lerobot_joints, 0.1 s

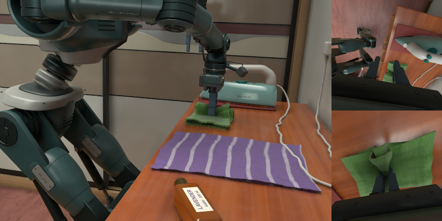R joints 89 -4 -106 78 -87 74 -97, 415 99 743, 0 1 -100, -1 -100 -1, 10. L joints 90 90 -72 130 109 -97 -45, 302 328 919, 1 -17 -99, 100 4 1, 35. Torso joints 266. Base. Camera 546 -934 993, -26 94 -24, 96 27 4
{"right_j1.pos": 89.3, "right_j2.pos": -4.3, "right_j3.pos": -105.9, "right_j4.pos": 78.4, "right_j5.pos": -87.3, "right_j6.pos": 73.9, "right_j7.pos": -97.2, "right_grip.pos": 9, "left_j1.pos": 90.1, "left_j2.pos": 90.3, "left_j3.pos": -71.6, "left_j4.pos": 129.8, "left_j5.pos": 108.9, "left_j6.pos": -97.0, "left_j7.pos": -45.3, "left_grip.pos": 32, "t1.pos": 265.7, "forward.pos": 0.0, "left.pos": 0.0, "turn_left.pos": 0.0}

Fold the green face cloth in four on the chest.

{"right_j1.pos": 91.7, "right_j2.pos": -4.0, "right_j3.pos": -103.8, "right_j4.pos": 79.5, "right_j5.pos": -85.7, "right_j6.pos": 75.7, "right_j7.pos": -96.8, "right_grip.pos": 5, "left_j1.pos": 90.1, "left_j2.pos": 90.3, "left_j3.pos": -71.6, "left_j4.pos": 129.8, "left_j5.pos": 108.9, "left_j6.pos": -97.1, "left_j7.pos": -45.3, "left_grip.pos": 32, "t1.pos": 265.7, "forward.pos": -0.1, "left.pos": -0.1, "turn_left.pos": 0.0}
